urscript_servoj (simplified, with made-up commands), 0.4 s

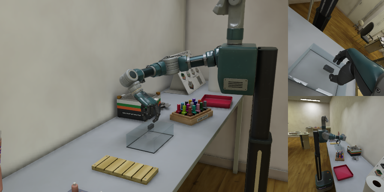R joints 79 -4 -88 66 115 -95 -100, 418 173 1010, -1 0 -100, -99 17 1, 39, tips 15 19 125, 24 74 125, 6 74 125, -10 40 66, -22 39 60. Torso joints 787. Base. Camera -6 1419 1488, 33 -91 -27, -94 -34 -2
servoj([1.3753, -0.0670, -1.5411, 1.1463, 2.0137, -1.6523, -1.7463])
rq_move(150)
set_thumb([0.015, 0.019, 0.125])
set_index([0.024, 0.074, 0.125])
set_middle([0.006, 0.074, 0.125])
set_ring([-0.010, 0.040, 0.066])
set_little([-0.022, 0.039, 0.060])
set_torso([0.787])
set_base([0.000, 0.000, 0.0000])

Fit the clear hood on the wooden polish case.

servoj([1.3435, -0.0590, -1.5541, 1.1525, 1.9890, -1.6372, -1.7650])
rq_move(180)
set_thumb([0.015, 0.025, 0.125])
set_index([0.024, 0.070, 0.125])
set_middle([0.006, 0.068, 0.125])
set_little([-0.021, 0.038, 0.059])
set_base([0.000, 0.000, 0.0001])
